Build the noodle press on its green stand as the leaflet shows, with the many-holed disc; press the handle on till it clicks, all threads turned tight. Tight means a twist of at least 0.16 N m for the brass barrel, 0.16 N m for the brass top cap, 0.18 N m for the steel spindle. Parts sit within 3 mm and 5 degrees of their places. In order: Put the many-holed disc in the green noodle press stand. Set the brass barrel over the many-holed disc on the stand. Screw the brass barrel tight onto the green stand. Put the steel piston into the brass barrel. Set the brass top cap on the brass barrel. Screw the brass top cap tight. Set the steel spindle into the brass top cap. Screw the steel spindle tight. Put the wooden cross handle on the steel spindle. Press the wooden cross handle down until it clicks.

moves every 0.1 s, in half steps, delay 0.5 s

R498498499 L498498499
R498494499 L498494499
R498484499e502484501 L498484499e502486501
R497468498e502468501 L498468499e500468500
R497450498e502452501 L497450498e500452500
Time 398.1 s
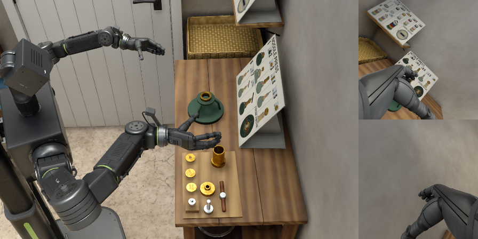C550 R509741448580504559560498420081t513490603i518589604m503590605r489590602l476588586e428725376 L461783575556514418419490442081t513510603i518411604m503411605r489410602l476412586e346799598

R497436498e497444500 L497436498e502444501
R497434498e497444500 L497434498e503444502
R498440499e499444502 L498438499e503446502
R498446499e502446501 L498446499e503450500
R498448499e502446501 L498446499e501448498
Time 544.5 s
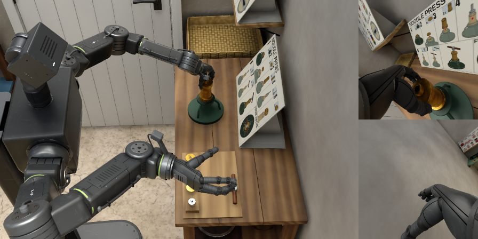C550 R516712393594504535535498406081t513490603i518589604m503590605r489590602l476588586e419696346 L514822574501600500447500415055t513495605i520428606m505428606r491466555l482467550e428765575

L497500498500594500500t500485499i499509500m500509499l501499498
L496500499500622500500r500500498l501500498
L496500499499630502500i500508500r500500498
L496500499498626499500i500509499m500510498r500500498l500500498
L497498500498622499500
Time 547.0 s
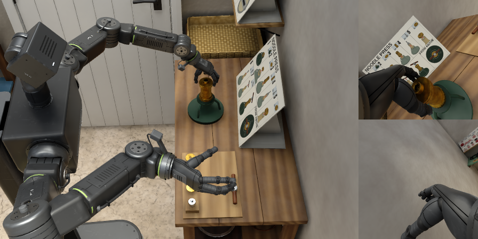C550 R515711393594504535535498406081t513490603i518589604m503590605r489590602l476588586e419696346 L513823574498600500400498500063t512498605i520422605m505422605r492467552l482467546e419759581

Lt500497500i499501500m500505500
Lt500497500m500501500
Lt500501500i500501500
Lt500496500i500504500m500503500r500500499
Lt501490500i500508500m500507499r500500497l500500498
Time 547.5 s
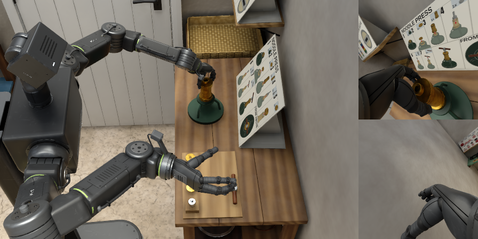C550 R516712393594504535535498406081t513490603i518589604m503590605r489590602l476588586e419696346 L514822574501600499439500421057t512496605i521427605m505427605r492466556l482467550e427765575

Lt501485499i499509500m500508499
L498498499500526500500l501500498
L498498499500568500500t501486499i499509500m500508499r500500498l501500498
L497500498500608500500i499510499r500500498
L497500498498628499500r500500498l500500498
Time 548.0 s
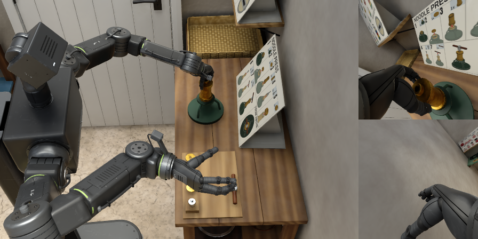C550 R516712393594504535535498406081t513490603i518589604m503590605r489590602l476588586e419696346 L514823574500600500449500414054t512494605i520428605m505428605r492466555l482467550e429765574

L497500498498630499500r500500498l500500498
L496500499498626499500
L496498499498622499500m500509499r500500498l500500498
L497498500500620497500
L497498500500622497500
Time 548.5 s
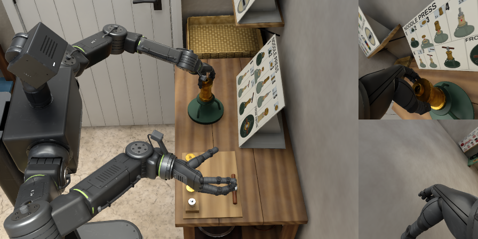C550 R516712393594504535535498406081t513490603i518589604m503590605r489590602l476588586e419696346 L514823574499600500419499441052t512493605i520429605m505429605r492466552l483467547e421762579

L498498499498628496500r499499499l500499499
L497498498497620498500t500491500i500506500m500505499r500499499
L498498496497584498500t499498500i500502500m500501500r500500501l500500501
L498498496498542499500t499501500i500499500m500499500r500501501l500501501
L497498498500514500500t500501500i500498500m500498500
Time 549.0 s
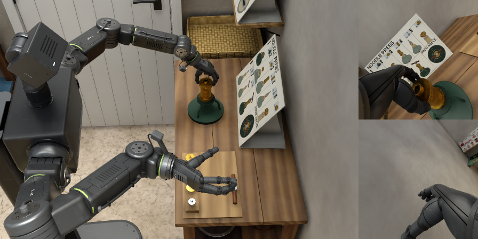C550 R516712393594504535535498406081t513490603i518589604m503590605r489590602l476588586e419696346 L514823574498600501404498528051t512493605i520429605m505429605r492466549l482467544e421761580

Lt500501500i500497500m500497500
Lt500502500i500497500m500497500
Lt500504500i500496500m500495500r500500501l500500501
Lm500497500r500500503l500500502
Lm501498500l501500503
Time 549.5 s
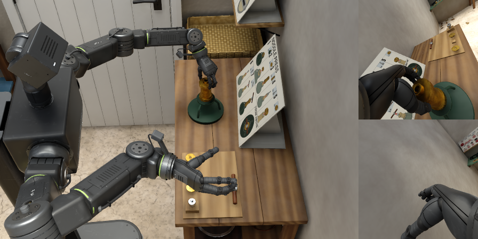C550 R516712393594504535535498406081t513490603i518589604m503590605r489590602l476588586e419696346 L514823574500600500440500580054t512495605i520428605m505428605r492466549l482467545e433764572

L497498498500498500500l501501502
L497498500500468500500r500500502l500500501
L497498500500426500500l500500502e435486543
L496498502502394501500r500500502
L494498498501382498500
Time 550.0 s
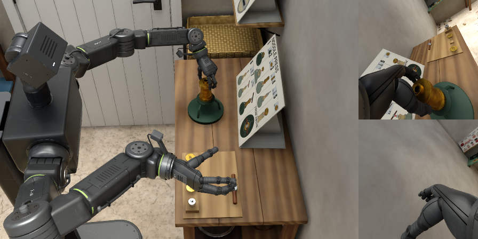C550 R516712393594504535535498406081t513490603i518589604m503590605r489590602l476588586e419696346 L514823574500600500441500580063t512498605i520423605m505423605r492467552l482467546e433764572

L495498497500382497500l500500501
L497498493498384496500r500499501
L500496493498384496500e489508502
L501496496500378497500
L501496498502370497500t500498500i500504500m500503500
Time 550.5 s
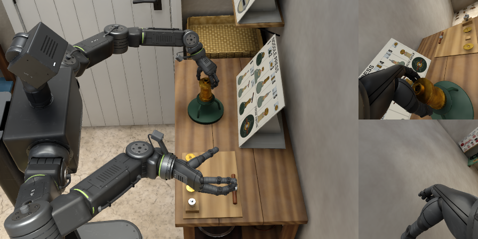C550 R516712393594504535535498406081t513490603i518589604m503590605r489590602l476588586e419696346 L514823575498600501413498549064t512499605i520423605m506423605r492467554l482468549e422761579

L499496502502366497500t500496500i500506500m500505500
L499498502502374497500i500506500
L498498499503412500500t500496500i500506500m500505500
Lt500497500i499500500m499500500
Lt500497500m500499500
